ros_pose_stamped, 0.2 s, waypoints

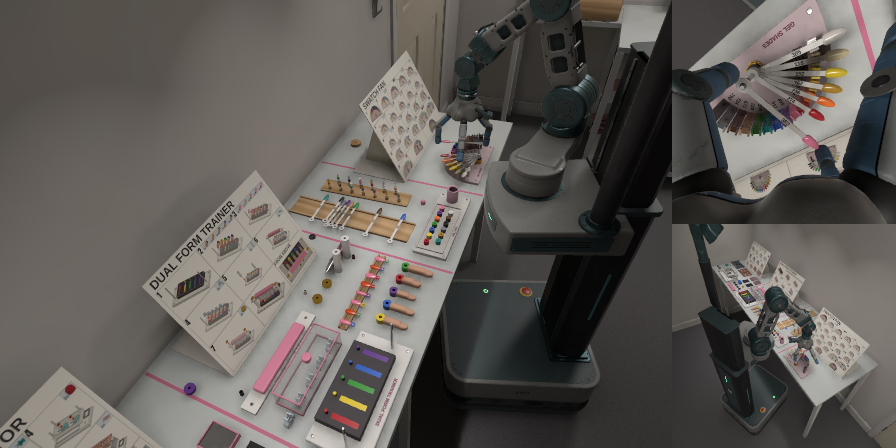R 211 -299 872, 0 0 -100, 99 -15 0, 132, tips 0 -76 157, 122 0 140, 0 75 158, -122 0 140. Base. Camera 405 1003 1721, 15 -72 -68, -99 -11 -10
pose: {position: {x: 0.2107, y: -0.2994, z: 0.8720}, orientation: {x: 0.758, y: 0.652, z: 0.001, w: 0.001}}
gripper: {position: 0.1319}
thumb: {thumb_x: 0.0000, thumb_y: -0.0757, thumb_z: 0.1573}
index: {index_x: 0.1222, index_y: 0.0000, index_z: 0.1398}
middle: {middle_x: 0.0000, middle_y: 0.0752, middle_z: 0.1577}
ring: {ring_x: -0.1220, ring_y: 0.0000, ring_z: 0.1400}
base: {forward: 0.0000, left: 0.0000, turn_left: 0.000}

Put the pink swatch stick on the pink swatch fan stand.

pose: {position: {x: 0.2107, y: -0.2995, z: 0.8569}, orientation: {x: 0.758, y: 0.653, z: 0.001, w: 0.001}}
gripper: {position: 0.1293}
thumb: {thumb_x: 0.0000, thumb_y: -0.0753, thumb_z: 0.1574}
index: {index_x: 0.1227, index_y: 0.0000, index_z: 0.1395}
middle: {middle_x: 0.0000, middle_y: 0.0733, middle_z: 0.1580}
ring: {ring_x: -0.1220, ring_y: 0.0000, ring_z: 0.1402}
